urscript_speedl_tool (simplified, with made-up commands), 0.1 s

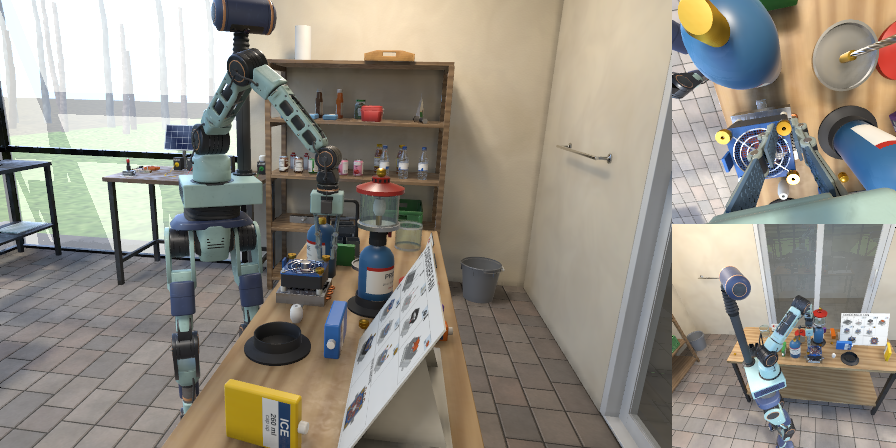R -17 448 1338, 0 100 0, 100 0 -5, 24. Base. Camera 573, 1 26 97, 100 -3 0

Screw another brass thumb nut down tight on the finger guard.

speedl(in_tool([0.000, 0.000, 0.000, -0.01, -0.03, 1.94]), a=5)
rq_move(232)
set_base([0.000, 0.000, 0.00])
